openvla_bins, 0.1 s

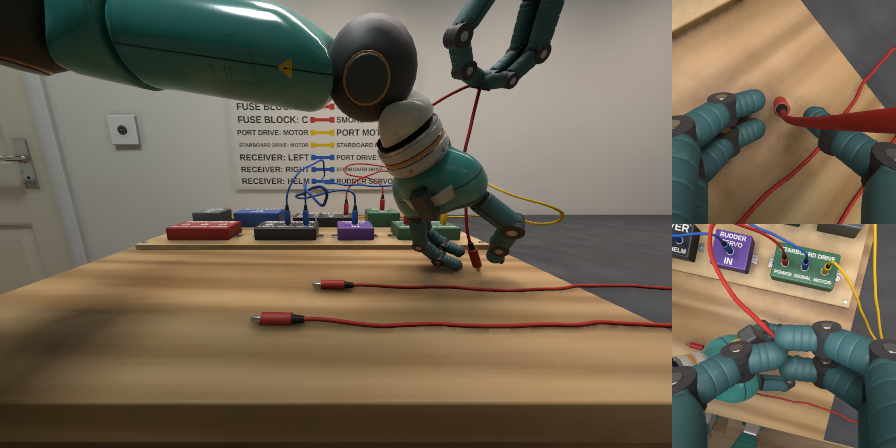R 165 -158 263, -13 80 59, 96 -3 27, 0, tips 0 -6 129, 12 3 130, -12 4 130. L 170 37 279, 61 68 41, 66 -15 -73, 26, tips 0 22 146, 12 -21 146, -12 -21 147. Base. Head 0 13. Camera 125, 0 -98 -22

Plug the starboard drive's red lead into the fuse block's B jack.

128 128 128 128 128 128 0 128 128 128 128 128 128 128 128 128 128 128 128 128 128 128 49 128 126 128 128 130 128 128 130 128 128 128 128 128 128
